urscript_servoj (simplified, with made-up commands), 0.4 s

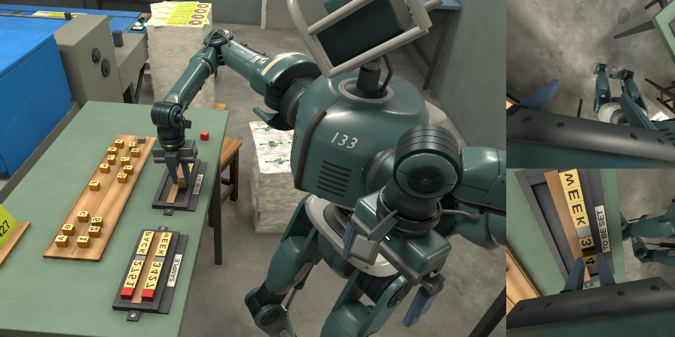R joints 91 91 -108 129 -96 78 -18, 283 -357 932, -8 5 -99, -83 55 10, 23. L joints 17 119 22 138 -42 92 -129, 223 273 1192, 0 0 -100, 0 -100 0, 110. Torso joints 444. Base. Camera 548 459 1639, -41 -67 -62, -87 50 4
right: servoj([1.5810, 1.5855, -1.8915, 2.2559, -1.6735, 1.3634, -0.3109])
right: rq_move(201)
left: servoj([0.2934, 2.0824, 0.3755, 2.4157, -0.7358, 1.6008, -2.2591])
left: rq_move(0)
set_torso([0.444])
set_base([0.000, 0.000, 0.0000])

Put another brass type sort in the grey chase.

right: servoj([1.5601, 1.5999, -1.9046, 2.2489, -1.6987, 1.3335, -0.3287])
right: rq_move(220)
left: servoj([0.2938, 2.0815, 0.3747, 2.4157, -0.7365, 1.6012, -2.2592])
set_base([0.000, 0.000, -0.0001])
